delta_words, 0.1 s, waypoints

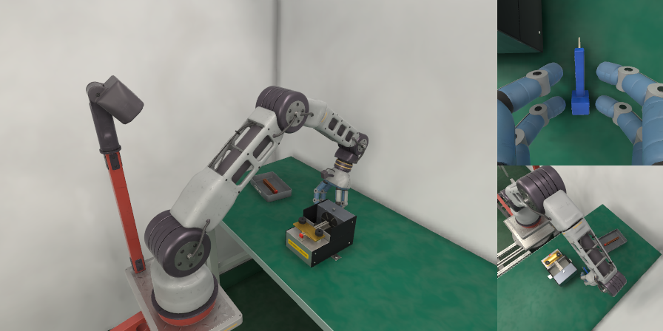R 257 684 977, -33 92 -22, -56 0 83, 31, tips 19 -23 147, 18 23 147, -18 23 147, -18 -23 147. Base. Camera 715, -1 46 89, 100 3 0

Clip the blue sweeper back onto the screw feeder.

R up 1 tipaway 0 close 12t500506500i500495500m500495500r500505500 B500500500
